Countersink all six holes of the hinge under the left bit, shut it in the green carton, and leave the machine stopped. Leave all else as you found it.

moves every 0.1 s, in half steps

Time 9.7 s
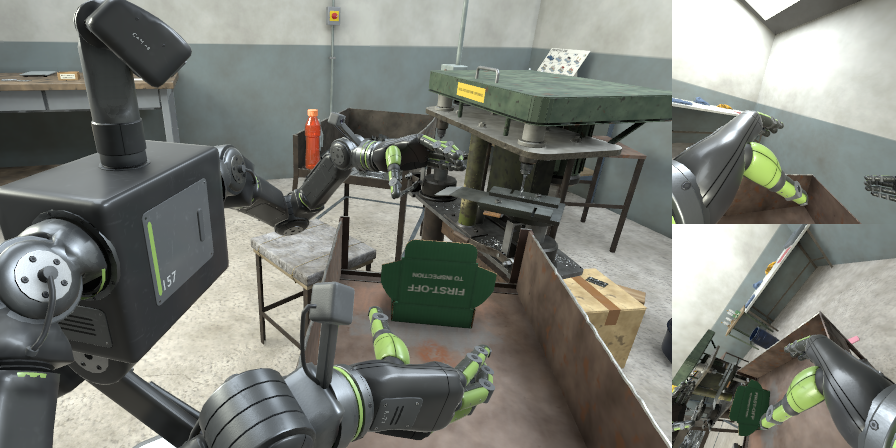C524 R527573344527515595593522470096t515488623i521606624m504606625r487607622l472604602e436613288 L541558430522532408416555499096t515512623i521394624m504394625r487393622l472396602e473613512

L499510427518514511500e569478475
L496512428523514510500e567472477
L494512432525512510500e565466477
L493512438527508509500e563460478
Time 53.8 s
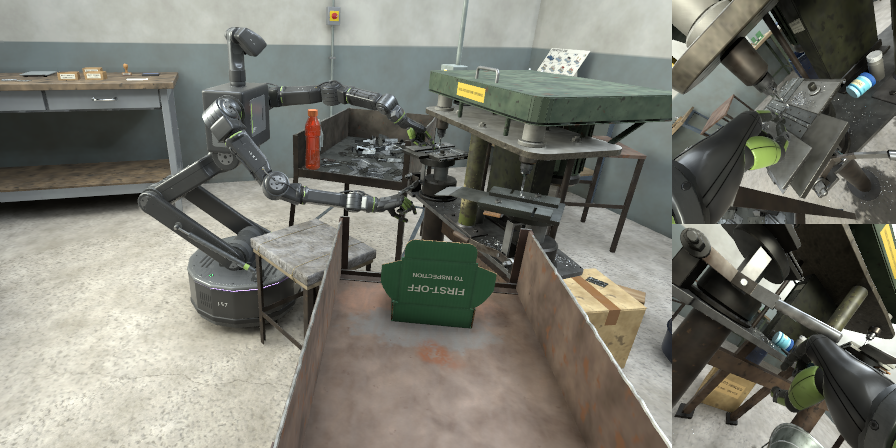C524 R575661633575567499567425499016t515525624i515569625m506544575r490540566l479539560e448631623 L585613683515599499401515501000t533422594i529391621m505460564r490462559l478462554e497566739

hold
hold
hold
hold
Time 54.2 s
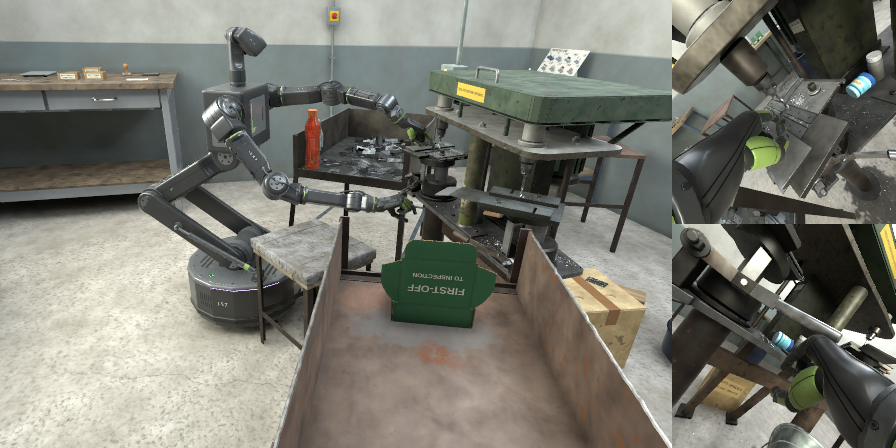C524 R575661633575567499567425499016t515525624i515569625m506544575r490540566l479539560e448631623 L584613683515599499401515501000t533422594i529391621m505460564r490462559l478462554e497566739

hold
hold
hold
L486504500i500507503
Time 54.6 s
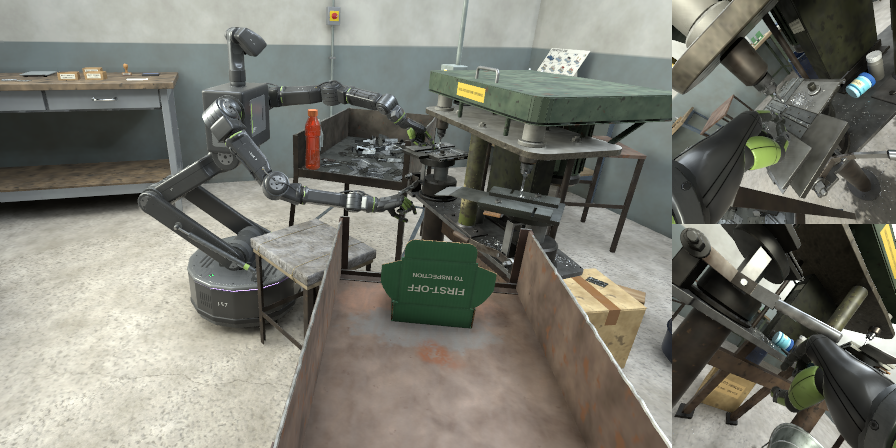C524 R575661633575567499567425499016t515525624i515569625m506544575r490540566l479539560e448631623 L584613683515599499401515501000t533422594i529391621m505460564r490462559l478462554e497566739

L482504497
hold
hold
hold
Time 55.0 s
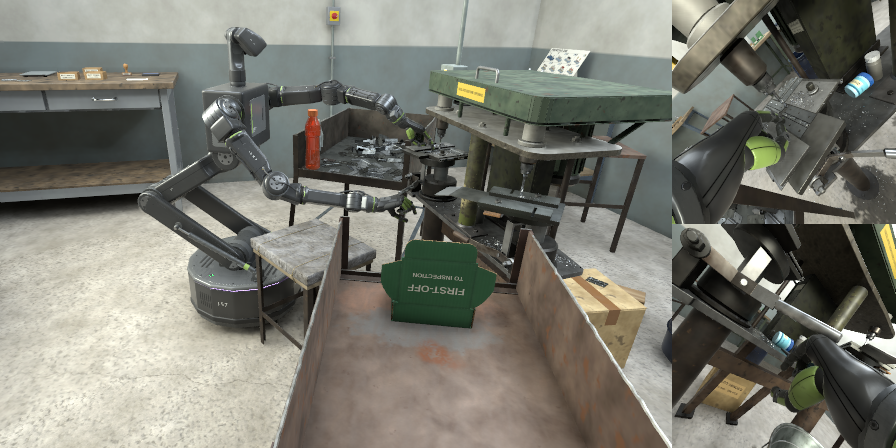C524 R575661633575567499567425499016t515525624i515569625m506544575r490540566l479539560e448631623 L583613683515599499401515501000t533422594i529390621m505460564r490462559l478462554e497565739

hold
R506478499 L492504501
R506472499 L492502501
R506468499
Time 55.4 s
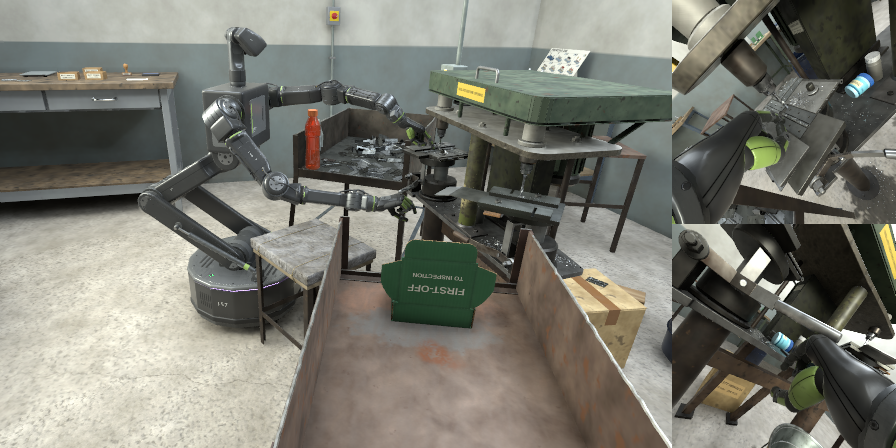C524 R575660633575567499567425499016t515525624i515569625m506544575r490540566l479539560e448632623 L584612683515599499401515501000t533422594i529390622m505460564r490462559l478462554e497565739

R507466497 L491500503
R507466497
R507464497 L491502503i500508502
R506466499 L490502500
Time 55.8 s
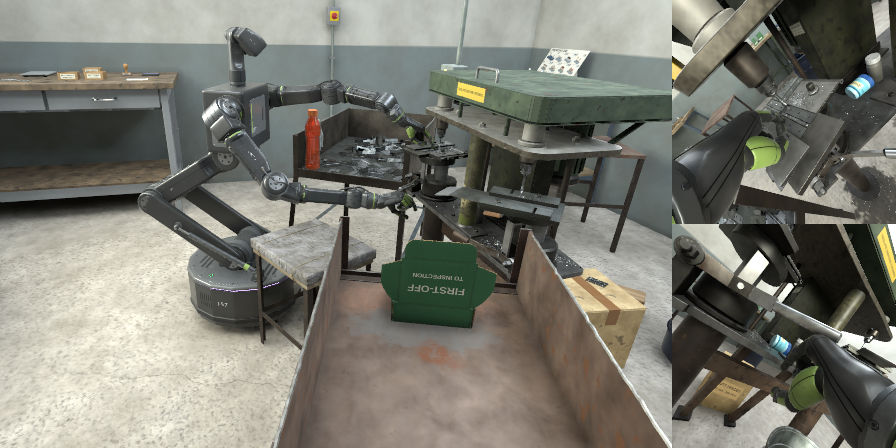C524 R575657633575566499566425499016t515525624i515569625m506544575r490540566l479539560e448631621 L584611683516599499401516501000t533422594i529390621m505460564r490462559l478462554e497565739

R506466499 L490502500
R506470499500500502500
L491504503
hold
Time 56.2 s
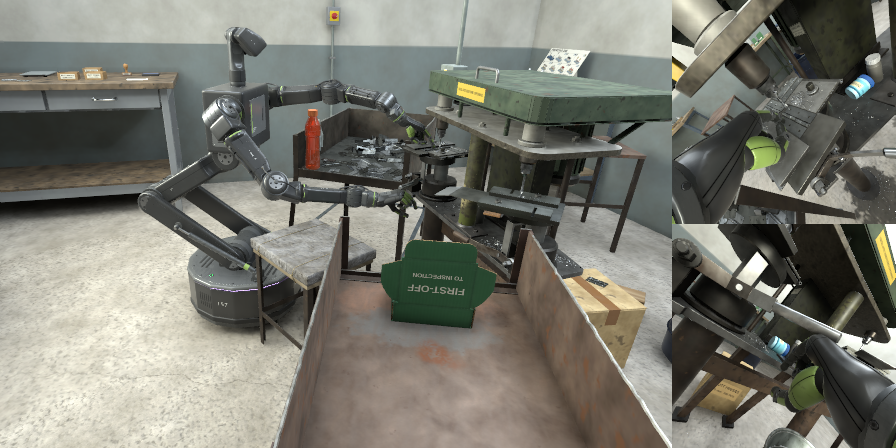C524 R575656633575566498566425499016t515525624i515569625m506544575r490540566l479539560e448630620 L584611683516599499401516501000t533422594i529390621m505460564r490462559l478462554e496565739

hold
hold
hold
hold
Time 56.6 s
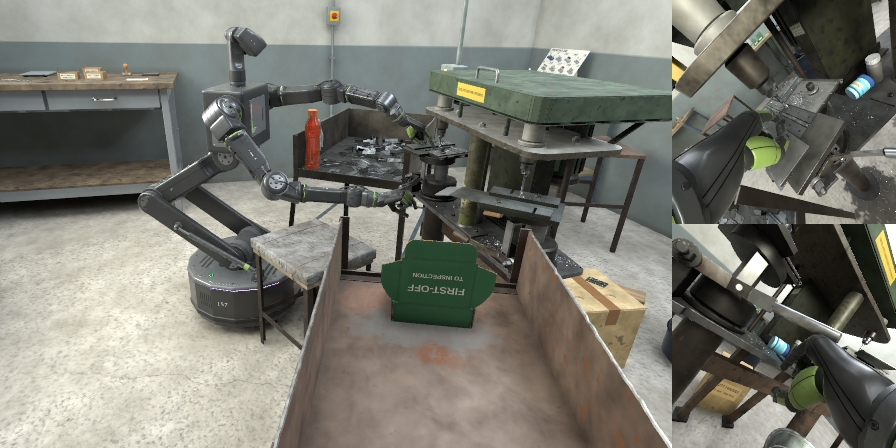C524 R575656633575566498566425499016t515525624i515569625m506544575r490540566l479539560e448630620 L584611683516599499401516501000t533422594i529390621m505460564r490462559l478462554e496565739

Li500508503
hold
hold
hold
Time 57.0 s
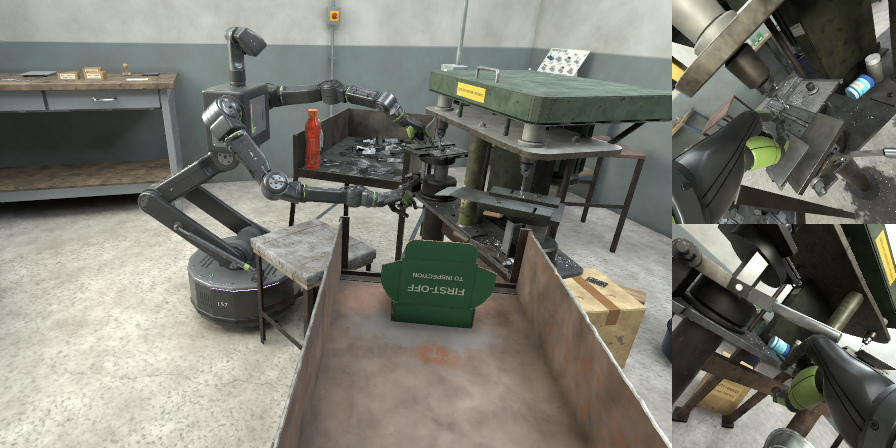C524 R575656633575566498566425499016t515525624i515569625m506544575r490540566l479539560e448630620 L584611683516599499401516501000t533422594i529390621m505460564r490462559l478462554e496565739

hold
hold
Li500509503
hold
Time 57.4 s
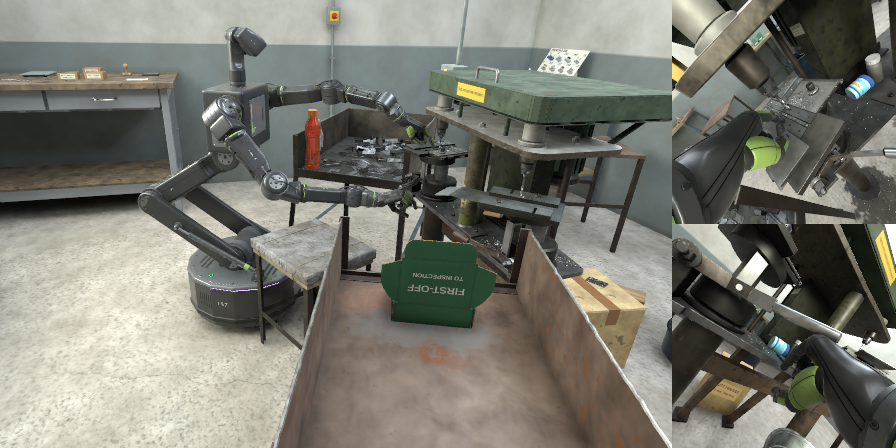C524 R575656633575566498566425499016t515525624i515569625m506544575r490540566l479539560e448630620 L584611683516599499401516501000t533422594i529390621m505460564r490462559l478462554e496565739

hold
hold
hold
hold
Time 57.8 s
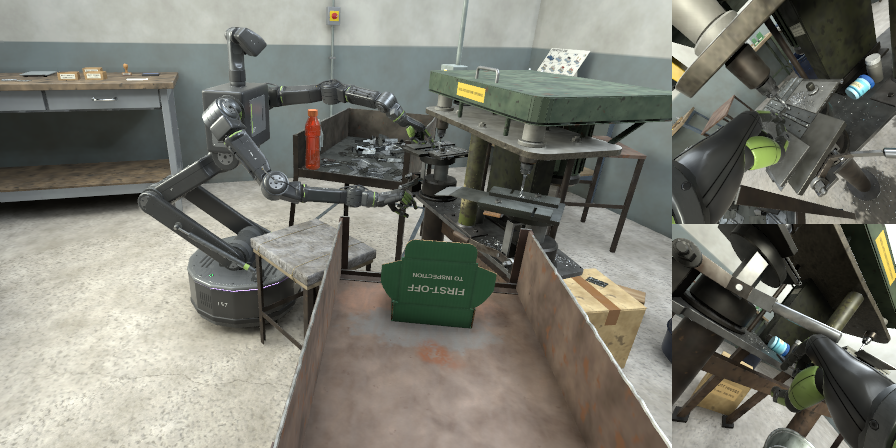C524 R575656633575566498566425499016t515525624i515569625m506544575r490540566l479539560e448630620 L584611683516599499401516501000t533422594i529390621m505460564r490462559l478462554e496565739

hold
hold
hold
hold
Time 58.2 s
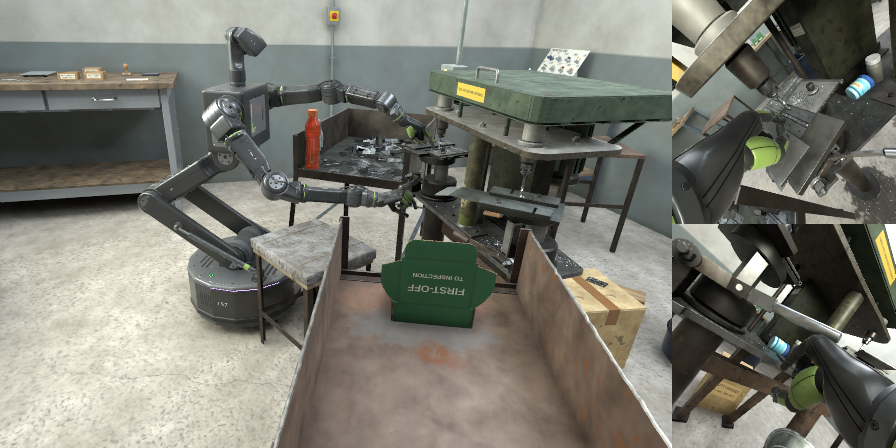C524 R575656633575566498566425499016t515525624i515569625m506544575r490540566l479539560e448630620 L584611683516599499401516501000t533422594i529390621m505460564r490462559l478462554e497565739

hold
hold
hold
hold
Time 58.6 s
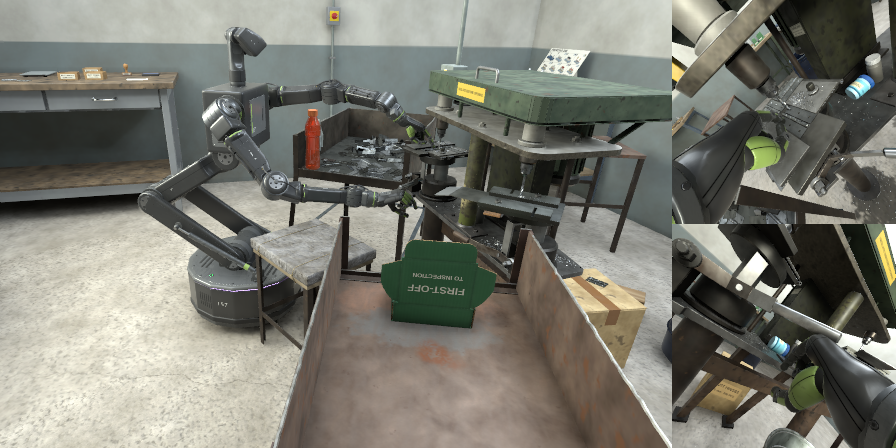C524 R575656633575566498566425499016t515525624i515569625m506544575r490540566l479539560e448630620 L584611683516599499401516501000t533422594i529390621m505460564r490462559l478462554e496565739

R506472499 L490504500
R506468499 L490502500i500508502
R506464499 L490500500
R506462499 L490500500
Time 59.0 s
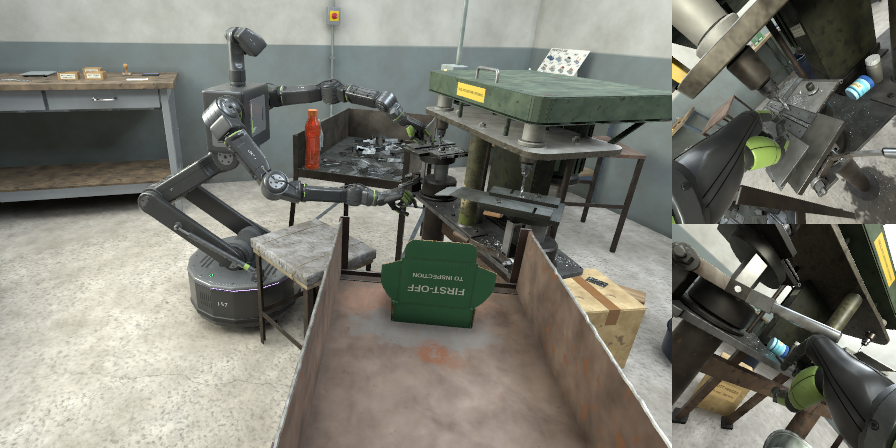C524 R575654633575566498566425499016t515525624i515569625m506544575r490540566l479539560e448630619 L583610682516599499401516501000t533422594i529391621m505460564r490462559l478462554e496564739

R505464497
R504466499 Li500508502
hold
hold
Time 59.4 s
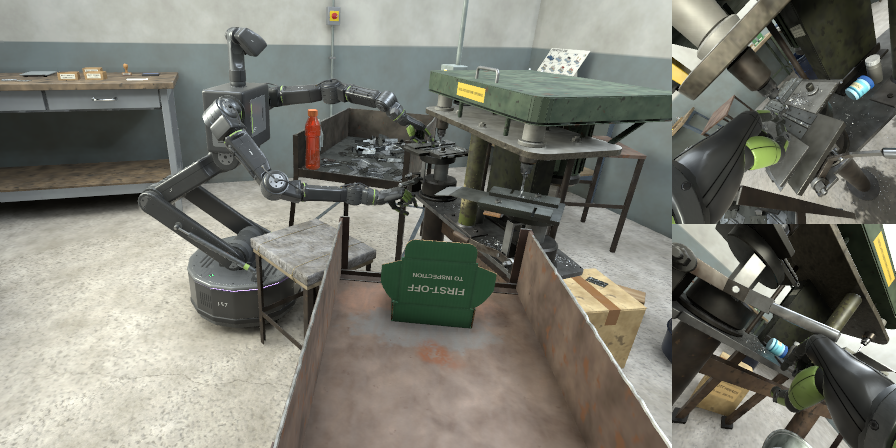C524 R575654633575566498566425498016t515525624i515569625m506544575r490540566l479539560e448629617 L584610682516599499401516501000t533422594i529392621m505460564r490462559l478462554e496564739

R506466501 Li500506503
hold
R506474501 L489506502
R506482499 L491508503
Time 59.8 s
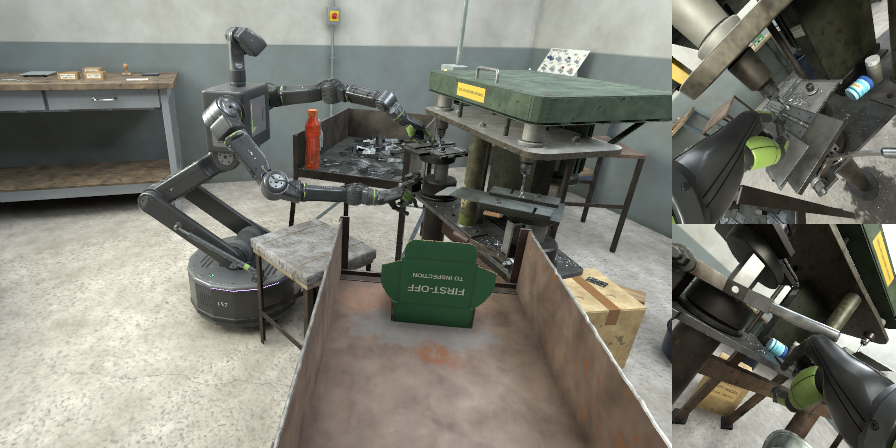C524 R575654633575566498566425499016t515525624i515569625m506544575r490540566l479539560e448629618 L583610682516599499401516501000t533422594i529391622m505460564r490462559l478462554e496564739

R506492501 L491512503
R504504501 L491514503i500506502
R504508501 L494514501
R504506503 L494514501i499505501
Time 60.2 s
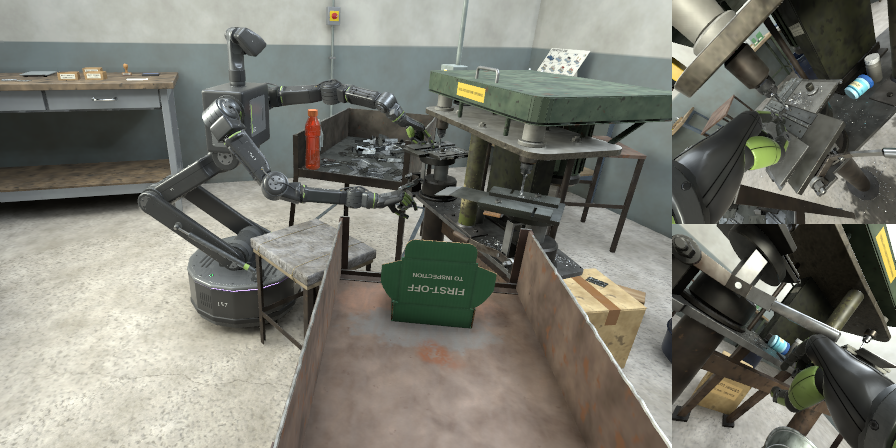C524 R575657632575566498566425498016t515525624i515569625m506544575r490540566l479539560e448631621 L583611682516599499401516501000t533422594i529391622m505460564r490462559l478462554e497565739

R504500503
R504494503 L491510503i500505501
hold
hold
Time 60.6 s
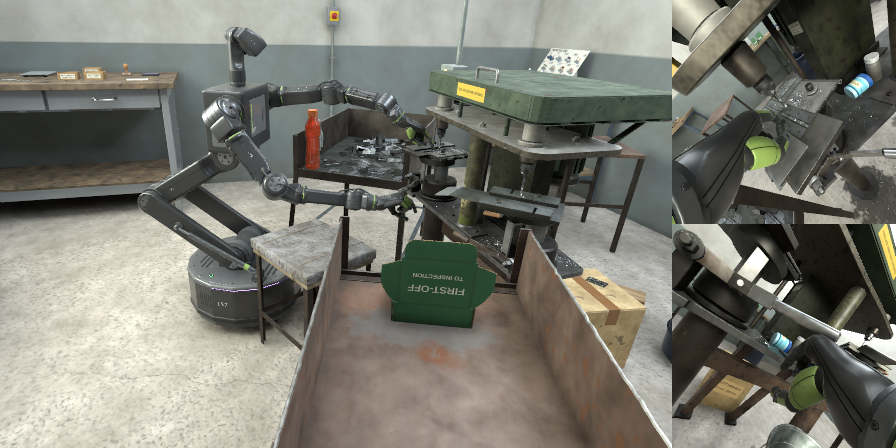C524 R575659632574567499567426498016t515525624i515569625m506544575r490540566l479539560e448632623 L583612682515599499401515501000t533422594i528391621m505460564r490462559l478462554e497565739

hold
hold
hold
Li501506502
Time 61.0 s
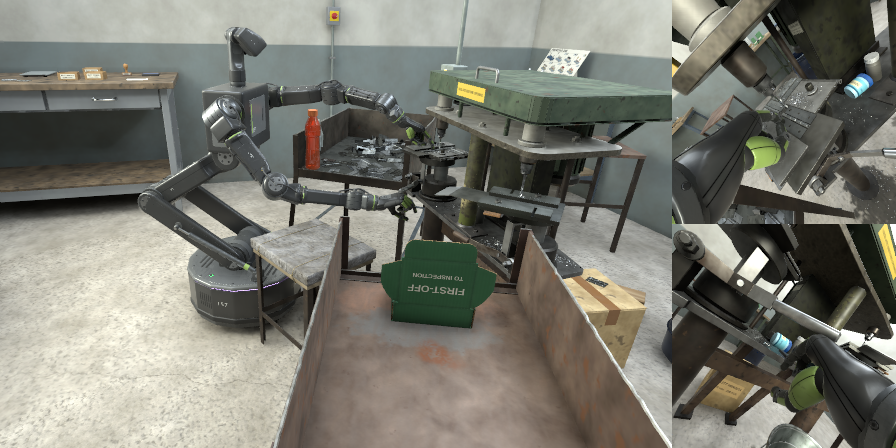C524 R575659633574567499567426498016t515525624i515569625m506544575r490540566l479539560e448632623 L583612682515599499401515501000t533422594i528390621m505460564r490462559l478462554e497565739

hold
hold
L491504503
Li500506503
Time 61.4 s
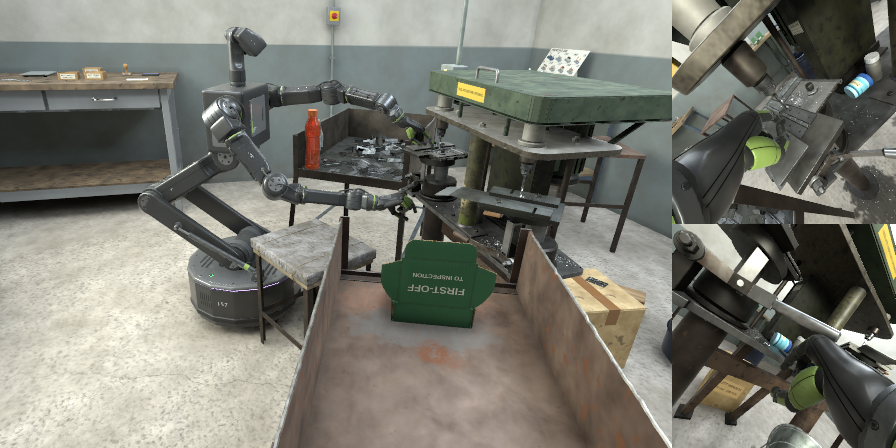C524 R575659633574567499567426498016t515525624i515569625m506544575r490540566l479539560e448632623 L583612682515599499401515501000t533422594i529391621m505460564r490462559l478462554e497565739

hold
hold
Li500505502
hold
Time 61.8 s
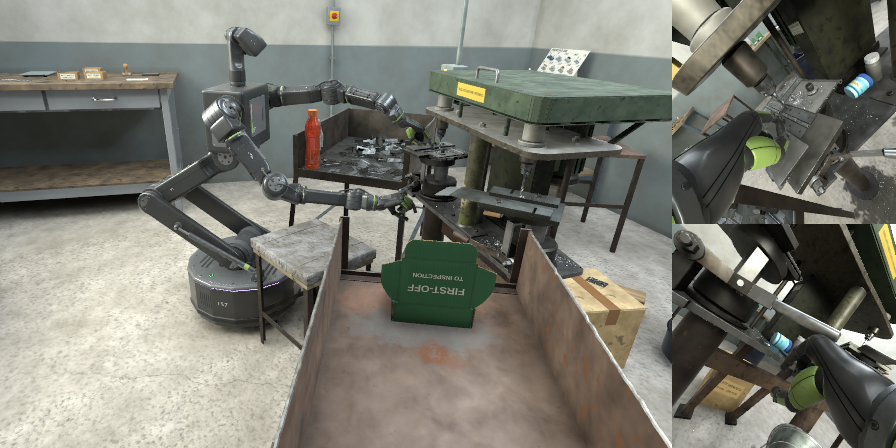C524 R575659633574567499567426498016t515525624i515569625m506544575r490540566l479539560e448632623 L583612682516599499401516501000t533422594i529390622m505460564r490462559l478462554e497565739

hold
hold
hold
Li501505501
